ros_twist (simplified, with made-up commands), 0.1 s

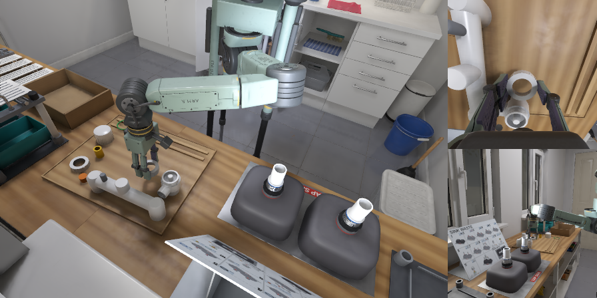R 683 -148 76, 0 0 -100, -100 4 0, 54. Base. Camera 1087 167 659, -68 -15 -72, -29 95 7

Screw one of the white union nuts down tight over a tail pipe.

twist: {linear: {x: -0.064, y: 0.110, z: 0.230}, angular: {x: 0.00, y: -0.03, z: 0.53}}
gripper: {position: 0.044}
cmd_vel: {linear: {x: 0.000, y: 0.000}, angular: {z: 0.00}}
